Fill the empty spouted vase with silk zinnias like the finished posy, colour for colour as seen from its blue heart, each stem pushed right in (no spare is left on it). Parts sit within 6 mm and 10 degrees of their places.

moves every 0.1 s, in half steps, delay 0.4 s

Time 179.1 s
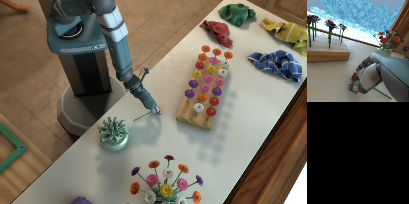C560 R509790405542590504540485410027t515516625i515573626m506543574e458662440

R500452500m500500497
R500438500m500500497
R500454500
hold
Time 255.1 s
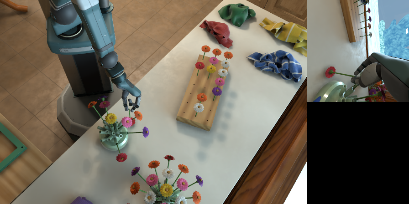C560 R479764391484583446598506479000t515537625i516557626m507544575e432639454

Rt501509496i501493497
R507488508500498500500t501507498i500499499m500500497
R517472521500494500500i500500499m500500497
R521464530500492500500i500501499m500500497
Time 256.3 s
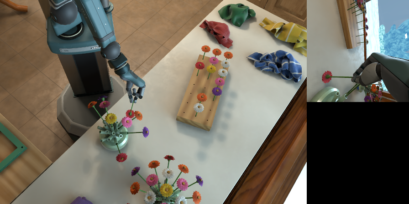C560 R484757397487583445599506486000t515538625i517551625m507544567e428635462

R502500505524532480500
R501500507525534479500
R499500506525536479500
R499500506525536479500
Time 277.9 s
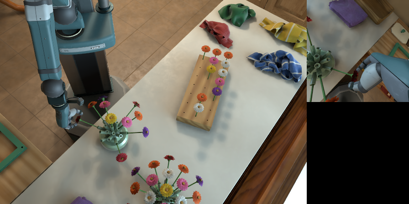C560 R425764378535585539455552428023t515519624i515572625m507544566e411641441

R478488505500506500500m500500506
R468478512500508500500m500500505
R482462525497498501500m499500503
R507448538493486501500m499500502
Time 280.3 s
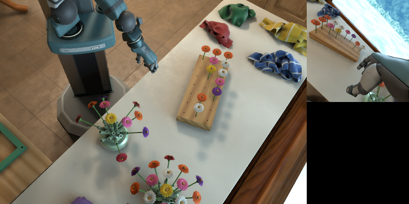C560 R502739432488599507585515450039t515510624i515584625m506543574e423631475

R617516565485460493500
R618516564485462493500
R616518563485464493500
R615520562486466491500
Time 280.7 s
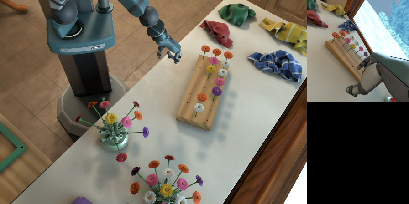C560 R527742444490599493597509479039t515510624i515584625m506543574e438636474

R615522562486466491500
R614522559486468491500
R610526558486470491500
R603530554486472491500
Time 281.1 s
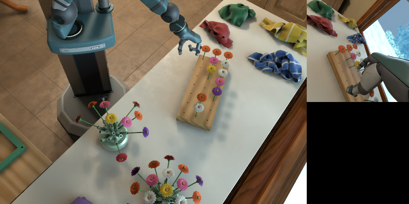C560 R551745455497598481600504505039t515510624i515584625m506543574e454644475

R579534543490478493500
R551532528494488495500
R524520515497494497500
hold
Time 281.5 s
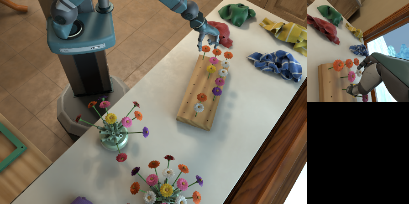C560 R574750466507596471596501527039t515510624i515584625m506543574e469656478

hold
hold
R500518500t500504500i500495500
R500534500
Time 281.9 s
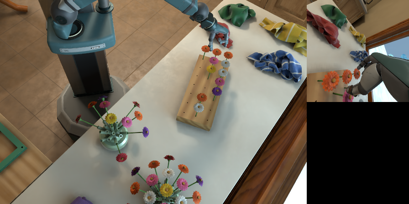C560 R584755471512594468594501535039t515510624i515584625m506543574e474662479

R500538500i500495500
R500530500t500503500i500495500
R498518499t500503500i500495500
Rt500504500i500495500
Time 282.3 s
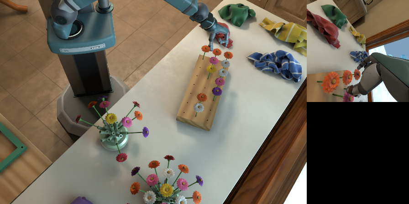C560 R584757471512594468594500535037t515511625i515582625m506543574e475664479

R500500500t500504500i500495500
Rt500504500i500495500
Rt501500500i500499500
R500496500t501504499i501496499m500500499
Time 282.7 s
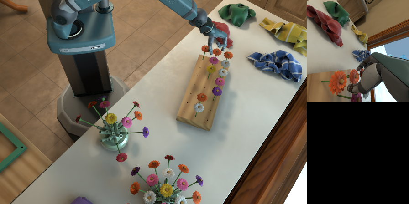C560 R584762471512594468594500535030t515515624i515576625m506543574e477665479

R500482500t501505499i501495499m500500497
R500462500t500506499i501494499
R498440499m500500497
R494428499m500500497
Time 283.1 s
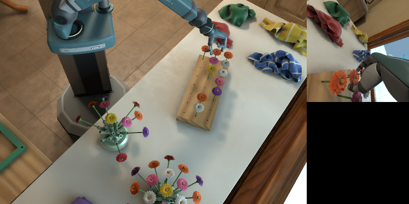C560 R584762471512594468594500535027t515517624i515574625m506543574e477665479

R475438493494494504500m500500497
R449456485486486511500m500500497
R419476476478476519500
R394492467474470523500
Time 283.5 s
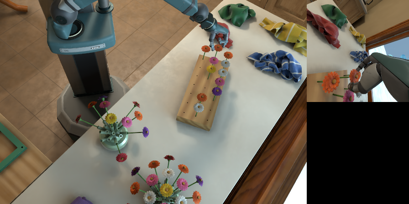C560 R583751471512594468594500535025t515518624i516572625m506544570e473660480

R382500459473466525500
R380504455473464525500
R379506451475462526500
R379508448477462527500
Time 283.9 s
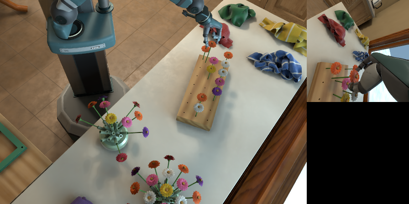C560 R568745466508590457586516548025t515518624i516572625m506544567e463650479

R379508446479464526500
R380508445481464527500
R381508443483464527500
R382506441486464526500
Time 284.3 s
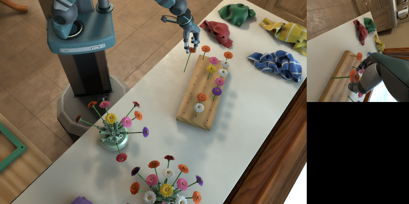C560 R543746456507582443566539564024t515518624i516572625m506544567e450641477

R383506439488466525500
R382504436491468524500
R383504433494468523500
R386502427494468522500
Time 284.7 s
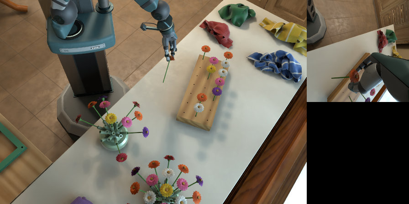C560 R518747445509575435539557572024t515518624i516572625m506544567e438636476

R388498422495468520500
R390496418496468518500
R396494415498470514500t501505500i500496500m500501499
R405492414499472513500
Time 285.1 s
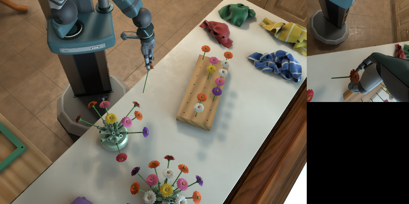C560 R494748432514573433511566575024t515518624i516571625m506544567e427632475

R424494427499476511500
R446496446499484506500t501506499i500494499
R472496470501492503500
R489498486
